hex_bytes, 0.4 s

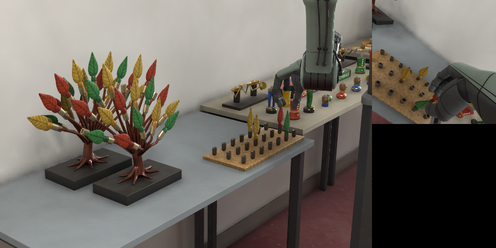R 344 627 2024, 0 100 0, -77 0 64, 28, tips 19 33 149, 31 80 150, 8 80 150, -13 48 80. Camera 780, 0 33 94, 100 1 0

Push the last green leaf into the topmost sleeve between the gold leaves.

7FA80EA847F87E681DE1A80185A80080079780180079D801800800800
